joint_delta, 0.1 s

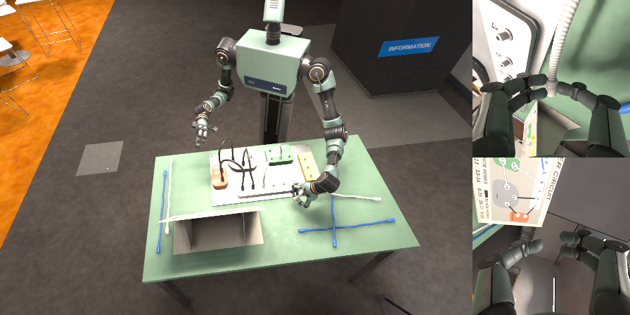R joints -14 11 129 51 -31 -59, 533 -161 285, 90 44 -1, -17 36 92, 23, tips 0 -20 129, 12 19 131, -12 20 131. L joints 15 31 84 58 -100 -123, 485 325 60, 0 -46 -89, 57 73 -38, 11, tips 0 15 129, 12 -13 130, -12 -13 131. Torso joints 750. Base. Camera 1161 375 1188, -54 -30 -78, -44 90 -4

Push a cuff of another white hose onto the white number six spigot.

Rt500500500i500500500m500500500 L491501506536492595489t500489494i500508496m500510495 B500500500
